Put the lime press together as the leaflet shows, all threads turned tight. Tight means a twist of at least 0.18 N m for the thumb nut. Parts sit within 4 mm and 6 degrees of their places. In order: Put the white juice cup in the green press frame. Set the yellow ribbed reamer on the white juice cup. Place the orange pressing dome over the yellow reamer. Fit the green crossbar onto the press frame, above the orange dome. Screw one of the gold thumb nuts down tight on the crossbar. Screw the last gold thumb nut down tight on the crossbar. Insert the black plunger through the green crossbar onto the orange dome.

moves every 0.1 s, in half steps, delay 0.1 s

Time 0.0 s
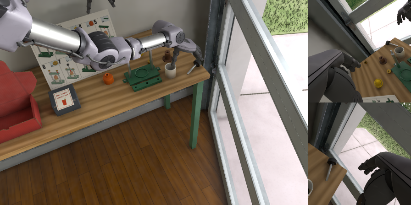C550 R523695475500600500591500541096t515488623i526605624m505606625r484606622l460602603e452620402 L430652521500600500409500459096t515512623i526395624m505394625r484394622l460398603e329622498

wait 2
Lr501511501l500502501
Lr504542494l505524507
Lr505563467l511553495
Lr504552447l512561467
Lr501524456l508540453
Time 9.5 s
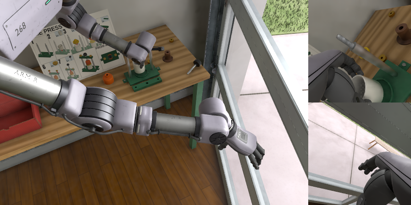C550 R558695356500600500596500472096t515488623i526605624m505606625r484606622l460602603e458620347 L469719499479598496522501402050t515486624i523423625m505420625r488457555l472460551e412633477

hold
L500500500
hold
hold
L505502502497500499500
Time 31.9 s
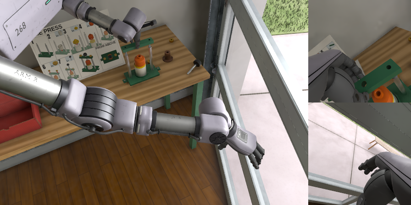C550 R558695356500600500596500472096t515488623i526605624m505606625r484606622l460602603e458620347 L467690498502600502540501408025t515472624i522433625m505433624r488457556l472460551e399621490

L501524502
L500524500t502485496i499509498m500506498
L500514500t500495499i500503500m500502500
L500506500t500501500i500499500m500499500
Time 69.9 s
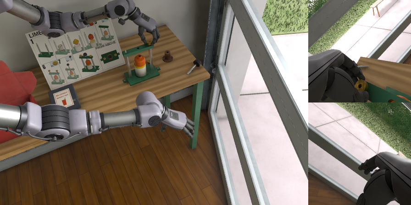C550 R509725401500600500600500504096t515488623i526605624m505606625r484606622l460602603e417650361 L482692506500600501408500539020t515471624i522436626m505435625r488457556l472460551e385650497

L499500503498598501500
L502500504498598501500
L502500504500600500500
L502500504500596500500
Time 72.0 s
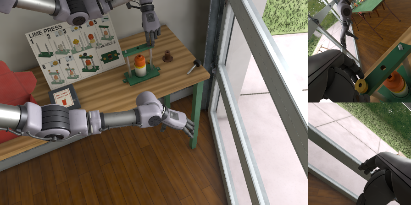C550 R509725401500600500600500504096t515488623i526605624m505606625r484606622l460602603e417650361 L482692506499600501464499593034t515477624i523429626m505429625r489460566l473463559e403643495

L498500496499396498500
L499500498499396498500
L501498497498396496500
L501498497499396498500
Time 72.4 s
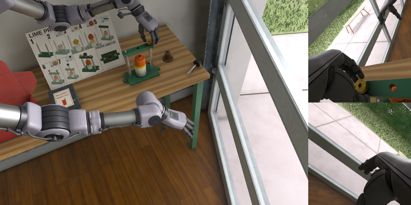C550 R509725401500600500600500504096t515488623i526605624m505606625r484606622l460602603e417650360 L482691506499600500409499542033t515477624i523429626m505429625r489460566l473462560e382651497

L501500497499394498500
L504500498502394499500
L502500499502396499500
L502500499502396499500
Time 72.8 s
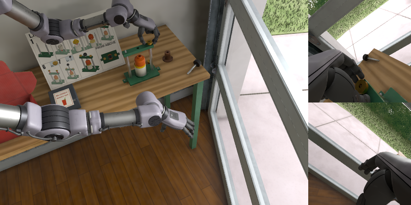C550 R509725401500600500600500504096t515488623i526605624m505606625r484606622l460602603e417650361 L482691505500600499403499475033t515477624i523429626m505429625r489460566l473462560e381659486

L503500501503396501500
L503500501502394504500
L502498499501394502500
L502498499503394501500
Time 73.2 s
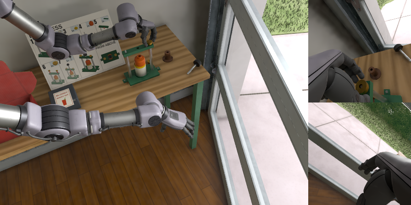C550 R509725400500600500600500504096t515488623i526605624m505606625r484606622l460602603e417650361 L483691506501600498458499409033t515477624i523429626m505429625r489460566l473462560e397662464

L502500499502396504500
L502498499502410504500t500497500i500505499m500503500
L500496500503444503500t500495500i499507499m500505500
L498498501501476502500t500495500m500505500
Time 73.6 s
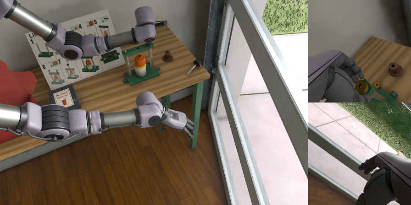C550 R509725400500600500600500504096t515488623i526605624m505606625r484606622l460602603e417650361 L483691506501600499521499402032t515477624i523429626m505430625r489460566l473462560e410656459

Lt500495500i500504500m500505500
L500500500500498500500t500496500i500499500m500505500
Lt500501500m500505500
Lt501489497i500506499m500505498l500500499
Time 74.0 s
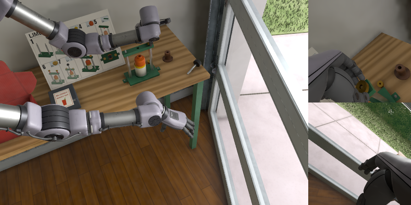C550 R509725401500600500600500504096t515488623i526605624m505606625r484606622l460602603e417650361 L483691506501600500532500405023t515473625i522434625m505435626r489460566l473462560e413654459

L500502500500518500500t503476492i499512497m500511495r500500497l500500497
L500502500500558500500t502479493i499510497m500509495
L499502498500592500500t502480493i499509497r500500497
L500500500500606500500t502477492i499511497m500511495r500500497l500500498
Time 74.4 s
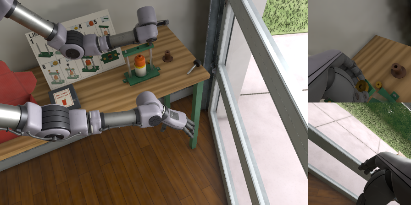C550 R509725400500600500600500504096t515488623i526605624m505606625r484606622l460602603e417650360 L483691506500600499503499400020t515471624i522435625m505436625r489460563l473462557e403659461

L500500500500608500500t502473490i499514496m500513494l500500498
L498500501499610498500t503470488i499515495m500515493r500500497l500500498
L498500501499608498500t503467486i499517494m500516493r500499497l500500498
L498500501499608498500t504465484i499518493m500517492l500499498
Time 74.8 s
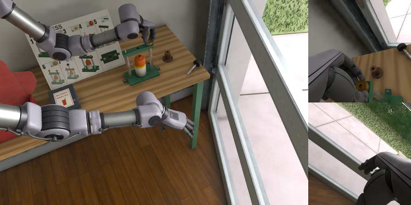C550 R509725400500600500600500504096t515488623i526605624m505606625r484606622l460602603e417650361 L483691505500600500430500428019t515470624i522435625m505437625r489460560l473462555e386663474

L500500500499608498500r500499497l500499498
L500500500497608499500r500499498l500499498
L501500502498608501500
L501500502498610501500
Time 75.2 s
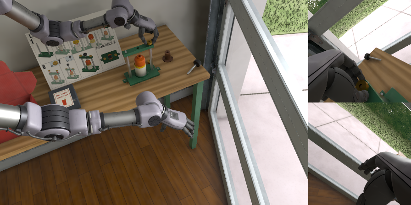C550 R509725401500600500600500504096t515488623i526605624m505606625r484606622l460602603e417650361 L482691506500600501400500490019t516470624i522436625m505437625r488458557l473461553e380658489

L500500500497608499500t500467485r500499499l500499499
L500500500497608499500
L499500498497604499500
L498500496498590501500t495467485i498520493m500514493
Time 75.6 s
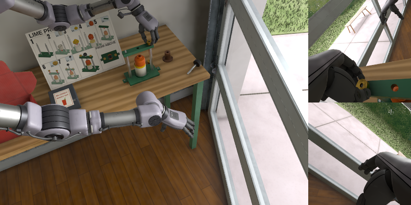C550 R509725401500600500600500504096t515488623i526605624m505606625r484606622l460602603e417650361 L483691506500600500431500572017t522469623i522434625m505439624r488457556l472460551e395645497

L497500497500572500500
L497500497500554500500t492467485m500513494l500499500
L497500497501536502500
hold
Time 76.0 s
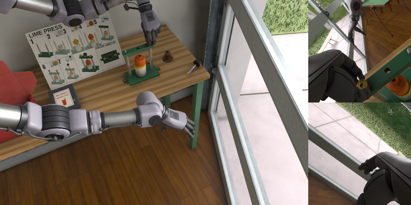C550 R509725401500600500600500504096t515488623i526605624m505606625r484606622l460602603e417650361 L483691506501600499471501596018t520469624i522434625m505438625r488457556l472460551e409639493

hold
L497500497500502500500t494467485
hold
L497500499
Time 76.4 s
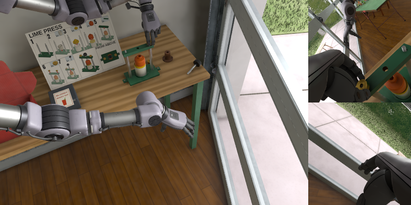C550 R509725401500600500600500504096t515488623i526605624m505606625r484606622l460602603e417650361 L483691506500600499475501597018t519469624i522435625m505438625r488457556l472459551e410639493

Lt496479493i499512497m500509496
L497498499t499496499i500502499m500502499
L497496499t501500500i500499500m500499500
L497496499t500500499
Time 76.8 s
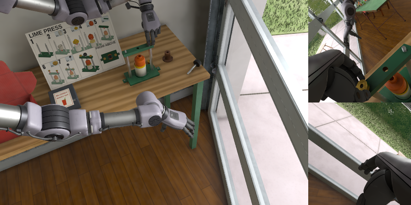C550 R509725401500600500600500504096t515488623i526605624m505606625r484606622l460602603e417650361 L483691506500600499475501597022t519472624i522434625m505436625r488457556l472459551e410639493

L498492501t500500499i500499500
L500486500i500499500m500500499
L501482502501492502500t500503500i500496500m500497499
L500482504500478500500t498506500i501495500m500494500r500502504l500502503
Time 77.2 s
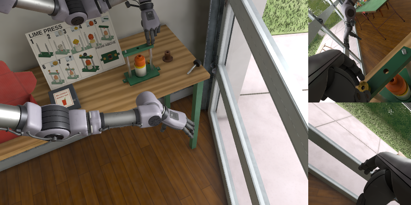C550 R509725401500600500600500504096t515488623i526605624m505606625r484606622l460602603e417650361 L483688506500600500473500596023t519472624i522432625m505435624r488457556l472459551e409639494

L500482506500468500500t497505501r500503506l500501504
L500484511500462500500t497503501i500499500r500502508l500501504
L504488514500462500500t497503500i500498500m500496500l500501505
L506492519500464500500r500500504
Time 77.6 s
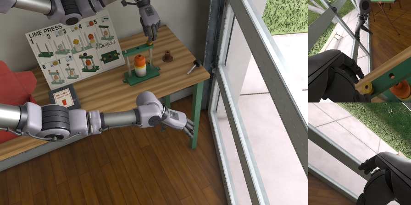C550 R509725401500600500600500504096t515488623i526605624m505606625r484606622l460602603e417650361 L483685508500600500449500586034t516478624i523429625m505429625r489460563l473461556e400641498

L509498527500462500500t499502500l500501503
L511510537500462500500r500500502l500501502
L510524544502464499500
L507544543501464497500
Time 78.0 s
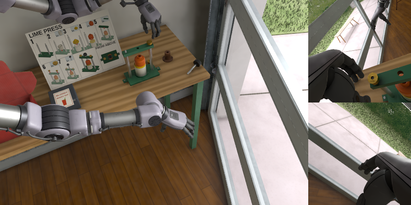C550 R509725401500600500600500504096t515488623i526605624m505606625r484606622l460602603e417650361 L485687516499600500427500569038t515480624i523427625m505427625r489460566l473462559e397641501

L505564537499464498500
L497580529500464500500
L491590521502464499500
L485598511502462499500
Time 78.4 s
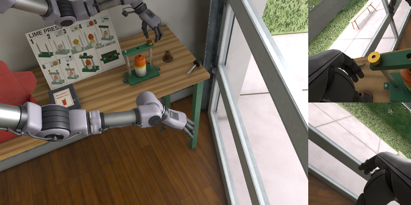C550 R509725401500600500600500504096t515488623i526605624m505606625r484606622l460602603e417650361 L485703522500600499411500546038t515480624i523427625m505427625r489460566l473463560e394645498

L482598503502462499500
L480598500502464499500
L482590499502466499500
L486576497500470500500
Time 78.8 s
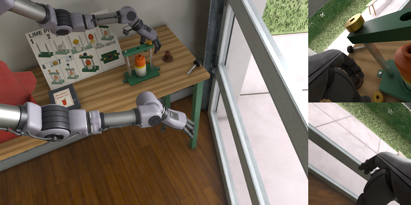C550 R509725401500600500600500504096t515488623i526605624m505606625r484606622l460602603e417650361 L481723523500600500402500520038t515480624i523427625m505427625r489460566l473463560e390652492

L490554498500478500500
L497526497502488499500
hold
L500500500
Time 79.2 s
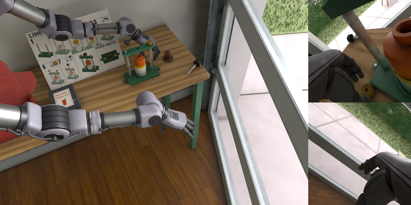C550 R509725401500600500600500504096t515488623i526605624m505606625r484606622l460602603e417650361 L480731523500600500400500509038t515480624i523427625m505427625r489460566l473463560e390654489

hold
hold
L500514500
L501526502501502502500t500498500i500501500m500501500
L500530500t500494500i500505500m500504500
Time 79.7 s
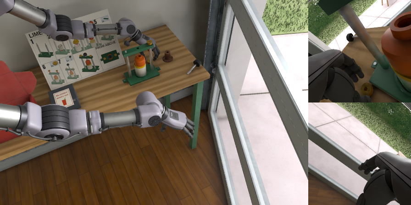C550 R509725401500600500600500504096t515488623i526605624m505606625r484606622l460602603e417650361 L480733523500600500400500510037t515479624i523427625m505427625r489460566l473463560e393654488

L500526500500500500500t500491500i499508500m500508500
L500516500t500489500i499510500m500510500
Lt500495500i500505500m500505500
Lt500496499i500501500m500499500r500500499l500500499
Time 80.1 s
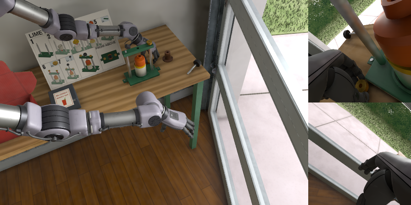C550 R509725401500600500600500504096t515488623i526605624m505606625r484606622l460602603e417650361 L480737523500600500400500510023t515472625i522434626m505435625r489460566l473463560e396653487

Lt501491496i500503498m500501498r500500497l500500498
Lt502486496i500506498m500504498l500500497
Lm500505498r500500497
Lt502487497i499509498m500507498r500500497l500500498
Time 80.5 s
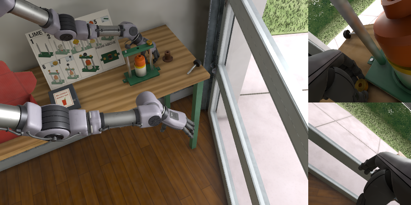C550 R509725401500600500600500504096t515488623i526605624m505606625r484606622l460602603e417650361 L480737523500600500400500510021t515470624i522433625m505434624r489460563l473463557e396653487

Li499510498l500500498
L500496500t501486496m500508498r500500497l500500498
L497480503500496500500m500507498r500500497l500500498
L495462509500490500500i499509497l500499498
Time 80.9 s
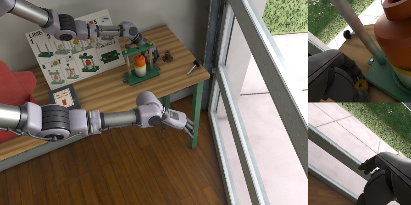C550 R509725400500600500600500504096t515488623i526605624m505606625r484606622l460602603e417650361 L480735523500600500400500509020t515470624i522434626m505435625r489460559l473463555e394654487

L491450515500478500500r500499497l500499498
L490442517500468500500
L485440517500464500500
L485444515500464500500t503485495r500499499l500499498
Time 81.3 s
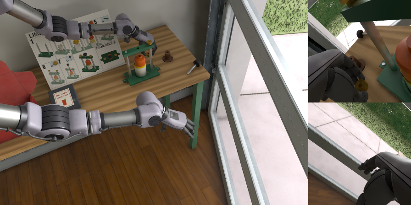C550 R509725401500600500600500504096t515488623i526605624m505606625r484606622l460602603e417650361 L477723527499600500401500488020t514470624i522435625m505435625r488459557l473462553e382656490

L483444511499462498500
L482442508499460498500
L478440500498462501500
L478438494498462501500
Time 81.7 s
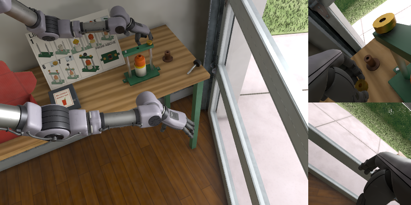C550 R509725401500600500600500504096t515488623i526605624m505606625r484606622l460602603e417650361 L473712528500600500407500464020t515470624i522434625m505435625r488458556l472461551e375656492

L476436484500462500500
L472432470500462500500
L471430456500464500500
L468432444498464501500
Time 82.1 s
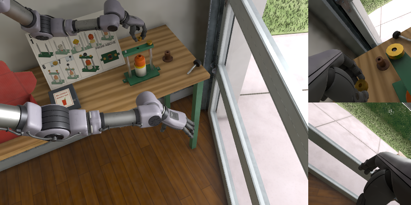C550 R509725401500600500600500504096t515488623i526605624m505606625r484606622l460602603e417650361 L467695522501600501423501436020t515470624i522434625m505435625r488458556l472461551e367656494

L467438432498462501500
L468446424499462503500
L472460427499464503500
L477474436499464503500
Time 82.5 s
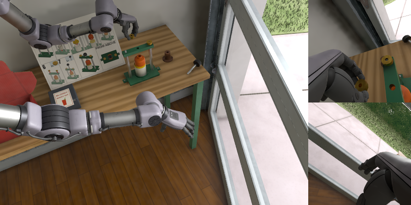C550 R509725400500600500600500504096t515488623i526605624m505606625r484606622l460602603e417650361 L460683507501600501444501417020t515470624i522434625m505435625r488458556l472461551e368664481

L481488445499464503500
L485496450498464501500
L488506455498464501500
L491514463499464503500
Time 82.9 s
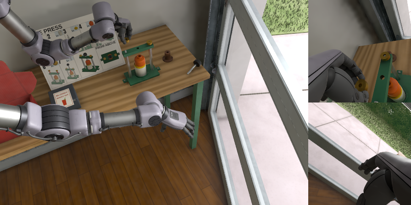C550 R509725400500600500600500504096t515488623i526605624m505606625r484606622l460602603e417650361 L456682497501600500469500405020t515470624i522434625m505435625r488458556l472461551e375669462

L492522471499464503500
L496526480501470502500
L496518491501482502500
hold
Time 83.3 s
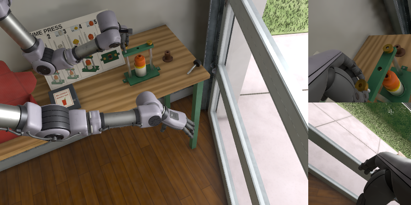C550 R509725400500600500600500504096t515488623i526605624m505606625r484606622l460602603e417650361 L454686492500600500489500401020t515470624i522434625m505435625r488458556l472461551e378670453

L501500502
hold
hold
hold
L501510502499500498500
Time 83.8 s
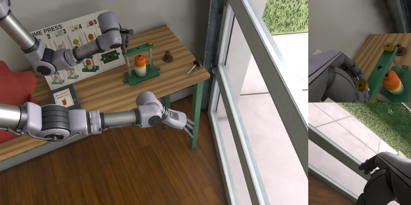C550 R509725401500600500600500504096t515488623i526605624m505606625r484606622l460602603e417650361 L454687492500600500490500400020t515470624i522434625m505435625r488458556l472461551e378670453

L499520503
L499522503
L500520500500502500500
L502510499500512500500
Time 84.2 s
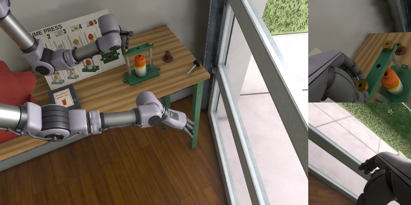C550 R509725401500600500600500504096t515488623i526605624m505606625r484606622l460602603e417650361 L454690493500600500490500400020t515470624i522435625m505435625r488458556l472461551e376670453

L500504500500526500500
L500504500500556500500
L500502500500584500500
L498502501499594498500
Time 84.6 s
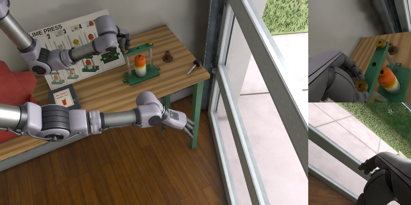C550 R509725400500600500600500504096t515488623i526605624m505606625r484606622l460602603e417650361 L454691493500600500461500408020t515471624i522435625m505436624r488458556l472461551e366670459

L498502501499598498500
L498502501500598500500
L500502500500598500500
L500502500497600499500
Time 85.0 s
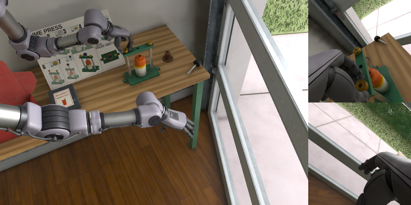C550 R509725401500600500600500504096t515488623i526605624m505606625r484606622l460602603e417650361 L454691493500600501410500457020t516471624i522435625m505436624r488458556l472461551e351661485

L498502501497600499500
L498502501498596501500
L500502500498598501500t500484496m500505498r500499500l500499500
L501502502498598501500
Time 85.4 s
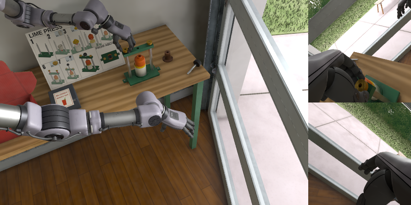C550 R509725401500600500600500504096t515488623i526605624m505606625r484606622l460602603e417650361 L454691493500600501404500529020t516471624i522435625m505436624r488458556l472461551e351640511

L499502503499598498500
L501502502499598498500
L501502502498598501500
L500502500498600501500
